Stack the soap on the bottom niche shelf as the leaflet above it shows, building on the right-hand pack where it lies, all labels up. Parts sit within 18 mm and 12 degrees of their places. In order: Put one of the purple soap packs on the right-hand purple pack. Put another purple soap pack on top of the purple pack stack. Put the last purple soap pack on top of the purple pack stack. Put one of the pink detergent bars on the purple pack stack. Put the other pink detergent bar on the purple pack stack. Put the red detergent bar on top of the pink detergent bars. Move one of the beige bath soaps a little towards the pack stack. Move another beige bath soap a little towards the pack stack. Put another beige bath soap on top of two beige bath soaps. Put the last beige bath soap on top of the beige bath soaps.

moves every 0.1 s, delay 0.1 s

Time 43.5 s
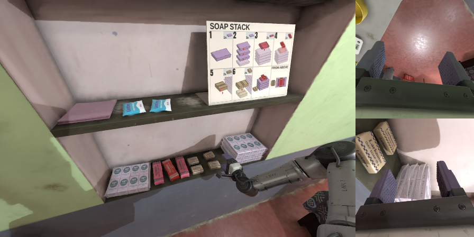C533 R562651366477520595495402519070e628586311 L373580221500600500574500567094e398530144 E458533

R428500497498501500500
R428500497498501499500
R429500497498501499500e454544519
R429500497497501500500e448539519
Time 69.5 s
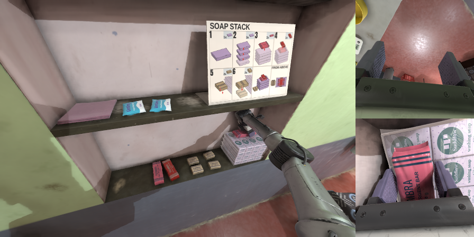C533 R624632411549586511522500402064e608592325 L373579221500600500574500567094e398530144 E458533

R483474494499497501500
R469486488499494501500
R454497482498491501510
R443506477498487501500
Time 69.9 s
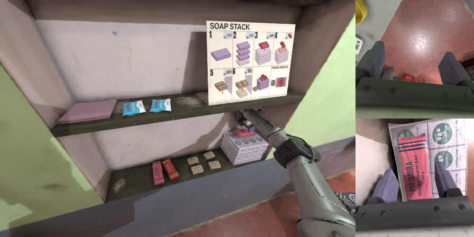C533 R614623408548587514528500404064e613590322 L373579221500600500574500567094e398530144 E458533

R437510474498484501500
R435513472497482502500e506499496
R435516470497480502500
R435517470497479502500
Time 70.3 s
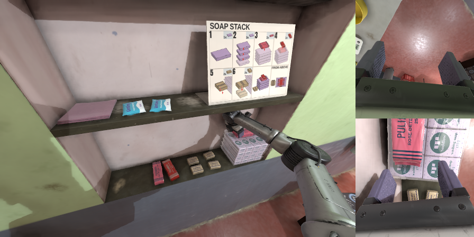C533 R589627397543588521549497413074e616590320 L373580221500600500574500567094e398530144 E458533

R435518470496479502500
R434518470496479502500
R434518470497479502500
R435518470497478502500
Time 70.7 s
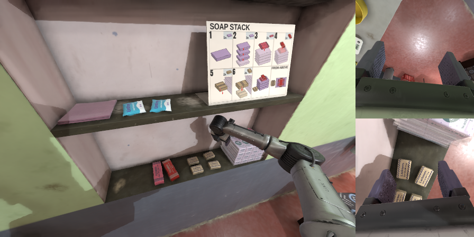C533 R563634385533590529573495431074e611596322 L373580221500600500574500567094e398531144 E458533

R435518470497478502500
R435517470497479502500e472520509
R435517470497479502500
R436516470497479502500
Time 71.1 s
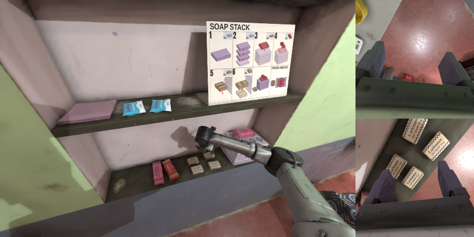C533 R536641373521592534590495456074e600605326 L373580221500600500574500567094e398531144 E458533

R436517469497479502500
R435517469497479502500
R435517469497479502500
R436517469497479502500e456519502
